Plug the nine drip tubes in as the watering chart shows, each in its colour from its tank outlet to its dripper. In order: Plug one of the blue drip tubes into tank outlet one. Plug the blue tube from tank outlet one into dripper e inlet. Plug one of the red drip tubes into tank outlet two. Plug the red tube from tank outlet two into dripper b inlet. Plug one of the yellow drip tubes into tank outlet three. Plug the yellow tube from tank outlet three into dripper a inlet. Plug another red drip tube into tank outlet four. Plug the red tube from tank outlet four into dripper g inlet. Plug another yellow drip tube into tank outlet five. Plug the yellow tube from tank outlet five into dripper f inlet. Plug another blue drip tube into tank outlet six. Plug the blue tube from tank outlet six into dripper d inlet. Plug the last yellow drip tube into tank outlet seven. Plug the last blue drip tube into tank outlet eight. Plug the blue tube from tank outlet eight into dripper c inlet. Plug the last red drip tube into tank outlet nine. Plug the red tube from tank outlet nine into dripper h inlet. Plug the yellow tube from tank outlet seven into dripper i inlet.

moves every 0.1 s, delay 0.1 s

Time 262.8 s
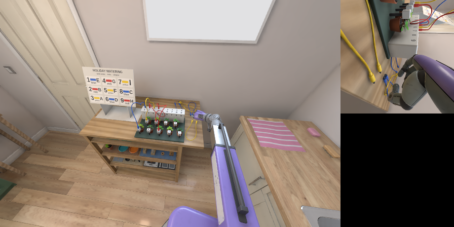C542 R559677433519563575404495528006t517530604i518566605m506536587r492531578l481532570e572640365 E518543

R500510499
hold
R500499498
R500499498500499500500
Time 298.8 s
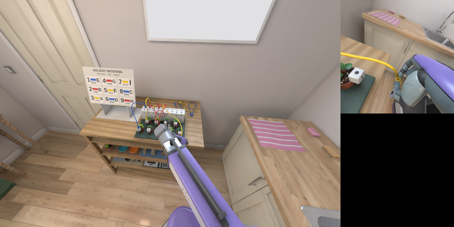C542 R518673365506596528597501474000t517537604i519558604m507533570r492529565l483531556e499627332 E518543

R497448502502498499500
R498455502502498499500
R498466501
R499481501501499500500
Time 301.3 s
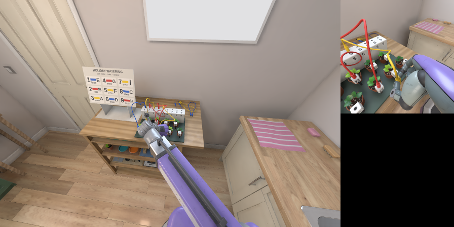C542 R480656380473583548594514530000t517537604i519558604m507533570r492529565l483531556e484614324 E518543

R463509516508484505500
R466512517507486505500
R477516515505491503500
R488516511
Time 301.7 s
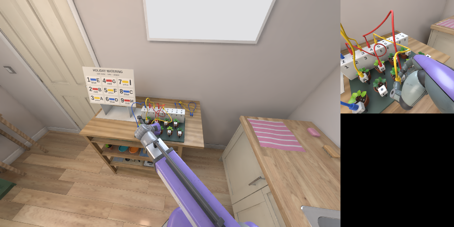C542 R463660387456575549584515552000t517537604i519558604m507533570r492529565l483531556e479621326 E518543

R496511506
hold
R501500500
hold
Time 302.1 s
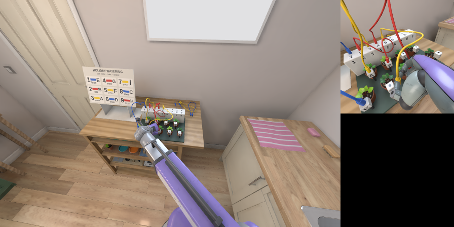C542 R461664390455574550583515554000t517537604i519558604m507533570r492529565l483531556e478624327 E518543

hold
hold
hold
hold
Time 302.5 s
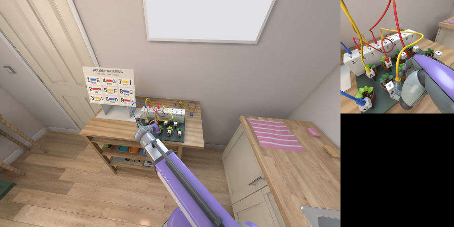C542 R461664390455574550583515554000t517537604i519558604m507533570r492529565l483531556e478624327 E518543

R495504508497499497500
R490509515494499494500
R489510518494499495500
R492508513
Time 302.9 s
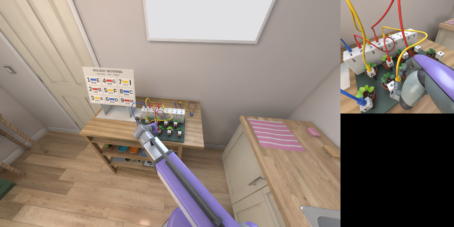C542 R459666393458579545583513554000t517537604i519558604m507533570r492529565l483531556e473625334 E518543

R496506507
R499505502
R501503500
R501503499
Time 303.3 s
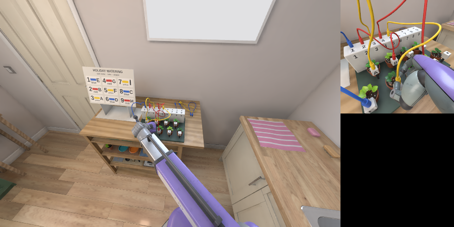C542 R457669396459580544583513554000t517537604i519558604m507533570r492529565l483531556e472626336 E518543

R501502499
R501503499
hold
hold
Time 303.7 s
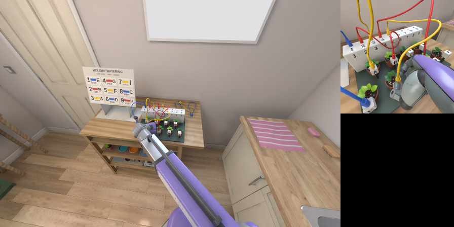C542 R457670396459580544583513554000t517537604i519558603m507533570r492529565l483531556e472627336 E518543

hold
hold
hold
hold
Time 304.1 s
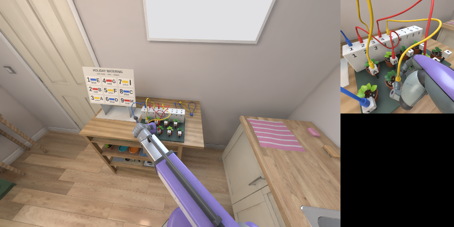C542 R457670396459580544583513554000t517536604i519558603m507533570r492529565l483531556e472627336 E518543

hold
hold
hold
hold
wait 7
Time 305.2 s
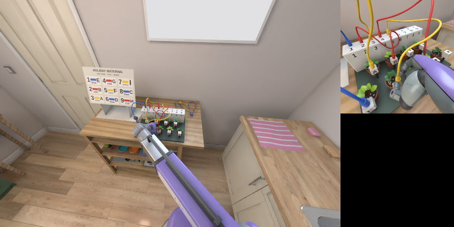C542 R457670396459580544583513554000t517536604i519558603m507533570r492529565l483531556e472627336 E518543

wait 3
Rt502514491r500500498
hold
hold
R500502499
R500504499t502521485i504482488m500500501l500500502
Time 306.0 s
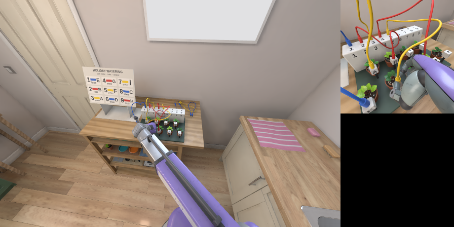C542 R457670396459580544583513554000t518536604i519558603m507533570r492528564l483531556e472627336 E518543

R500506499t503525479i505478482
R500506500t504526479l501500501
R500507500t504527478i505477482m500500499
R500509500
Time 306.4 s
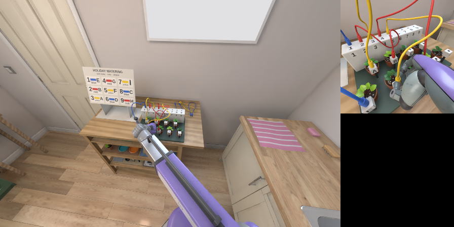C542 R457672396459580544583513554000t518537604i520557602m507533571r492528564l483531557e471628336 E518543

R500511500
R500511500t503526479i505477481
R500508500
Rt502521485i504482486
